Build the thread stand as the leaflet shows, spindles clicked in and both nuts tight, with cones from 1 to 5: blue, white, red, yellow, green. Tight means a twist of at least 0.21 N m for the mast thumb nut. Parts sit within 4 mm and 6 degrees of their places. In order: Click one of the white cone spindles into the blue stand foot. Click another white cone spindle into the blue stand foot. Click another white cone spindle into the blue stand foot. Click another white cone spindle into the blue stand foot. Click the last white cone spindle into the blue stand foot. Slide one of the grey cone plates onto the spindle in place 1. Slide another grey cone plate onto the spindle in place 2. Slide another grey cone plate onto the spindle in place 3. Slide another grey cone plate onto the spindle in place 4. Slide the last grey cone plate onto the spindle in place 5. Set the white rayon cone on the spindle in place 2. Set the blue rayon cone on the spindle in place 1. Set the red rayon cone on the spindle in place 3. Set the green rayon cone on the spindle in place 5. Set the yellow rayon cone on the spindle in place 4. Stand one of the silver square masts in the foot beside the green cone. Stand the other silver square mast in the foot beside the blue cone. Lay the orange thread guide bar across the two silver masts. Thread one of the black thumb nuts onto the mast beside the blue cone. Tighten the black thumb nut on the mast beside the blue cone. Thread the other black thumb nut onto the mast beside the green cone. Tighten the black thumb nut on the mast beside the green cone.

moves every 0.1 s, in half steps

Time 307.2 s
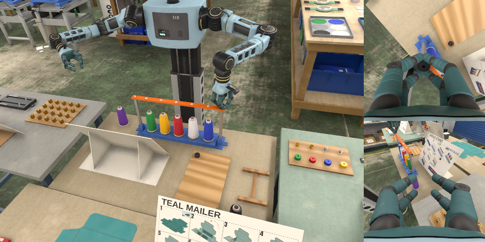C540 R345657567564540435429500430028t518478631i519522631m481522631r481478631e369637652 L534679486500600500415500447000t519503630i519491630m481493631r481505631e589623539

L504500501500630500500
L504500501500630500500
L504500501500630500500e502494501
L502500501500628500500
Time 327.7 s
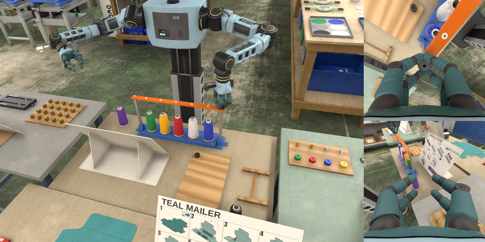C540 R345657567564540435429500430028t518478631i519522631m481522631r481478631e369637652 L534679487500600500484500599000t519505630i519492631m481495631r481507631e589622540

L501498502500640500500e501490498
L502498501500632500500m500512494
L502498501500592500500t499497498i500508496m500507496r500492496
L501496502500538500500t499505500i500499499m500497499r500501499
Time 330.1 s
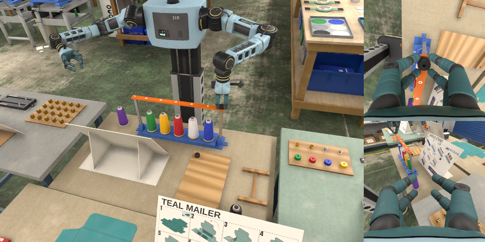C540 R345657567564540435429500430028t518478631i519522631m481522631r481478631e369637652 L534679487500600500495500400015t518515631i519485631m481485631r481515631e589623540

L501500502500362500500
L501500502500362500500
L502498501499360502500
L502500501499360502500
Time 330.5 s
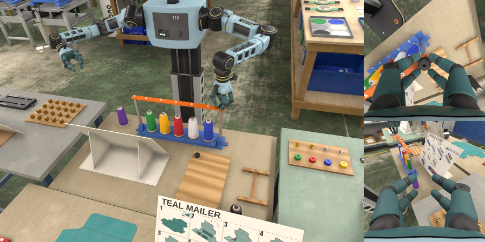C540 R345657567564540435429500430028t518478631i519522631m481522631r481478631e369637652 L534679487500600500570500429015t518515631i519485631m481485631r481515631e589623540

L502500501501360502500e499496498
L501500502502362501500t500495500i500506500m500505500r500495500
L501498502500362500500
L501498502500370500500t500495500i500506500m500505500
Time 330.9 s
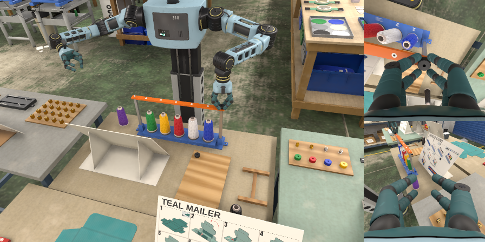C540 R345657567564540435429500430028t518478631i519522631m481522631r481478631e369637652 L534679487500600500600500504008t518512631i519488631m481488631r481512631e589623540

L502498501500408500500t500494500i500506500m500505500r500495500
L502500501499452502500t500494500i500506500m500505500r500495500
Lt500499499i500502499m500502499r500499499
L501500502t500497498i500506497m500506497r500495498
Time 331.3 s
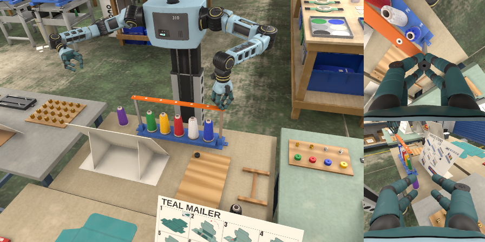C540 R345657567564540435429500430028t518478631i519522631m481522631r481478631e369637652 L534679487500600500590500544000t518508632i519492632m481491632r481509631e589623540

L501500502500500500500t500491496i500513494m500513495r500488495
Lt500489496i500515493m500515494r500485494
L501498502500508500500t500492497i500513494m500511495r500488495
L501498502500546500500t500494498i500510496m500509496r500491496
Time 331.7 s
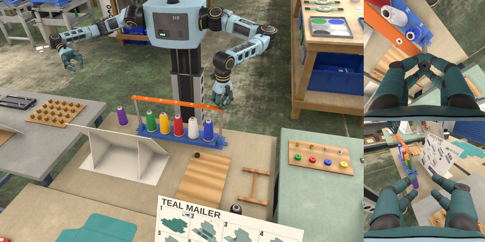C540 R345657567564540435429500430028t518478631i519522631m481522631r481478631e369637652 L534679487500600500590500543000t519506631i519494631m481494631r481507631e589623540

L501498502500590500500
L501498502500624500500i500511495r500490496
L502500501500636500500t499493497i500513494m500510495r500489495
L502500501500638500500i500514493m500511494r500488494
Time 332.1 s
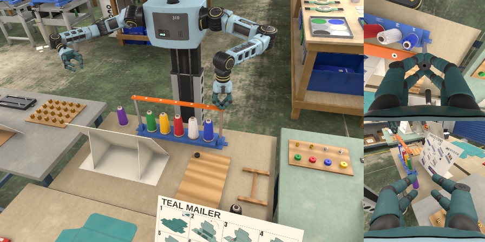C540 R345657567564540435429500430028t518478631i519522631m481522631r481478631e369637652 L534679487500600500598500482000t519505631i519493631m481494630r481507631e589623540

L501498502500638500500t499492496i500515493m500512494r500487494
L501498502498640499500
L502498501498640499500
L502498501498640499500m500510495e499494498
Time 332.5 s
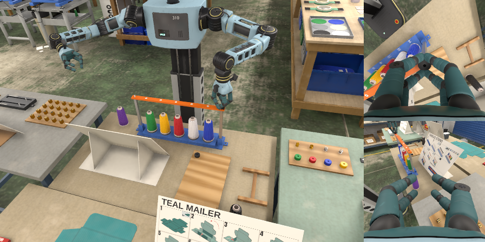C540 R345657567564540435429500430028t518478631i519522631m481522631r481478631e369637652 L534679487500600500553500415000t519504630i519495631m481497629r481504630e589623540

L501498502500638500500
L501498502500638500500
L501498502500640500500
L501498502498640499500
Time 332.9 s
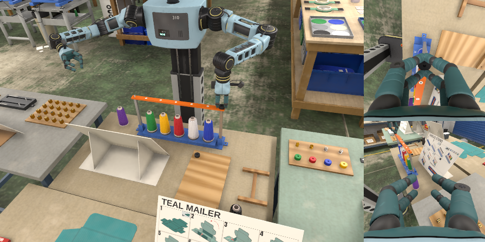C540 R345657567564540435429500430028t518478631i519522631m481522631r481478631e369637652 L534679487500600500473500404000t519504630i519496631m481497629r481504630e589623540

L501498502498640499500
L501498502500638500500
L501498502500640500500
L502498501500640500500
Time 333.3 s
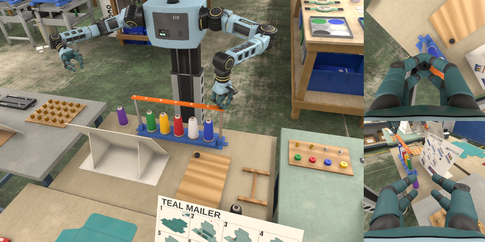C540 R345657567564540435429500430028t518478631i519522631m481522631r481478631e369637652 L534679487500600500411500455000t519504630i519496631m481497629r481504630e589623540

L502498501499640502500
L502498501499638502500e502492501
L501498502500638500500
L501498502498640499500
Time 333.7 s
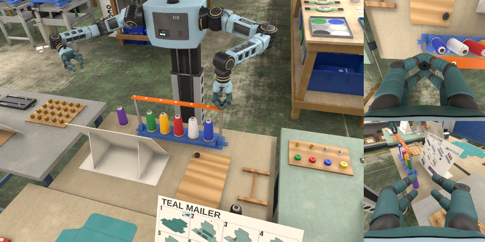C540 R345657567564540435429500430028t518478631i519522631m481522631r481478631e369637652 L534679487500600500407500536000t519504630i519496631m481497629r481504630e589622540

L501498502500640500500
L501496502500640500500
L501496502500638500500
L501498502500638500500
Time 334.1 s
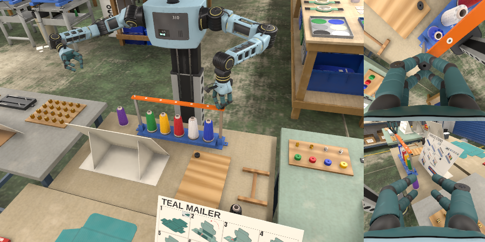C540 R345657567564540435429500430028t518478631i519522631m481522631r481478631e369637652 L534679487500600500464500593000t519503630i519496631m481497629r481504630e589622540

L501498502500640500500
L501498502500640500500
L501498502500632500500t499496498i500510495m500506497r500491496
L501498502500592500500t499501500i500506497m500501499r500494497
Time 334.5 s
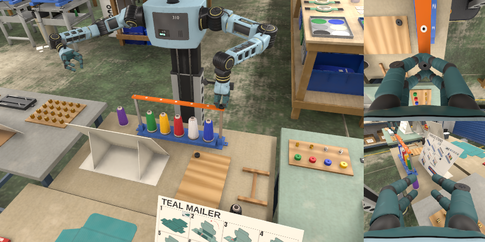C540 R345657567564540435429500430028t518478631i519522631m481522631r481478631e369637652 L534679487500600500544500590000t520500628i519494631m481500628r481507631e589622540

L501498502500542500500t499510503i500498499m500492502r500502499
L501500502500474500500t499516504i500494499m500485503r500506499
L503500503500422500500t499517504i500492499m500485503r500505499
L503502503500390500500t499517504i500494500m500489502r500504499e502496501
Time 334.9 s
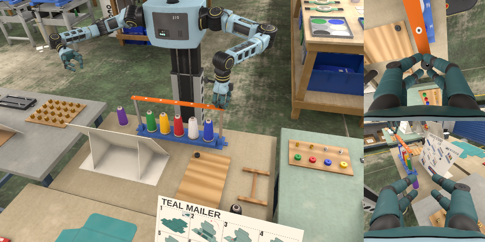C540 R344657567564540435429500430028t518478631i519522631m481522631r481478631e369637652 L533678486500600500545500589001t519506628i519488631m481489630r481514631e589622540

L505502505500378500500t499516504m500495501
L503500503500376500500t499510502m500499500r500502500
L501500502499376502500t500499500r500501500
L500500500499376502500t500495499r500499500
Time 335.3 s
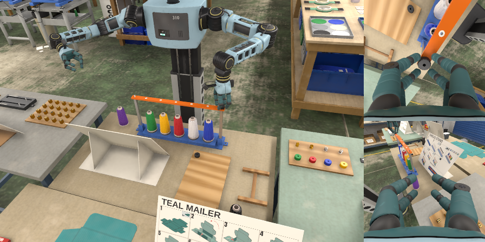C540 R345657567564540435429500430028t518478631i519522631m481522631r481478631e369637652 L534679487500600500474500596019t518521632i519485631m481485631r481516631e589622540

L502500501500376500500r500499500
L502498501500376500500
L503498503500376500500
L501500502500376500500
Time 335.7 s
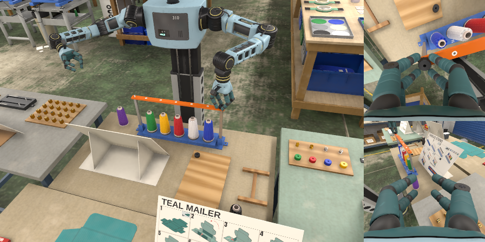C540 R345657567564540435429500430028t518478631i519522631m481522631r481478631e369637652 L534679487500600500415500553014t518516631i519485631m481485631r481515631e589622540

L501500502500376500500t500495500i500505500m500505500r500496500
L501500502500376500500
L501498502500384500500t500495500i500505500r500496500
L501500502500418500500t500495500i500505500m500505500r500496500e502494501
